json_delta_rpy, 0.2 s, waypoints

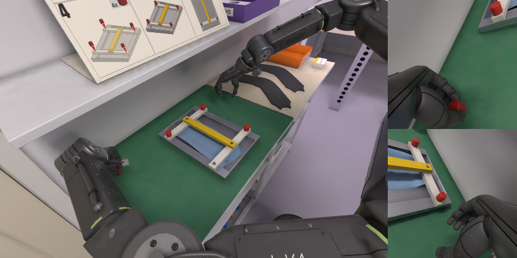R 575 -139 84, 0 0 -100, 85 52 0, 36, tips 13 15 105, 18 64 106, 3 64 106, -11 64 102, -23 66 92. L 655 336 39, 0 1 -100, -80 60 0, 13, tips 13 -26 104, 18 -52 105, 3 -51 105, -11 -45 102, -23 -47 91. Base. Camera 234 429 522, 50 -53 -69, -76 -65 -6

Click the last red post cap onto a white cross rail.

{"right": {"position": {"x": -0.5, "y": -0.1, "z": 0.1}, "rotation": {"roll": -0.1, "pitch": 0.2, "yaw": 0.0}, "thumb": {"thumb_x": 0.2, "thumb_y": -0.6, "thumb_z": 0.0}, "middle": {"middle_x": 0.0, "middle_y": 0.7, "middle_z": -0.1}, "ring": {"ring_x": 0.0, "ring_y": -0.5, "ring_z": 0.0}, "little": {"little_x": 0.0, "little_y": 0.2, "little_z": 0.0}}, "left": {"position": {"x": -46.5, "y": -42.2, "z": 12.1}, "rotation": {"roll": -0.4, "pitch": -0.3, "yaw": -9.5}, "grip": 0.00, "thumb": {"thumb_x": 0.9, "thumb_y": -14.1, "thumb_z": -4.0}, "index": {"index_x": 0.0, "index_y": 9.0, "index_z": -3.0}, "middle": {"middle_x": 0.4, "middle_y": 4.8, "middle_z": -2.0}, "ring": {"ring_x": 0.0, "ring_y": -0.5, "ring_z": 0.0}, "little": {"little_x": 0.1, "little_y": 0.1, "little_z": 0.0}}, "base": {"forward": 0.1, "left": 0.0, "turn_left": 0.0}}
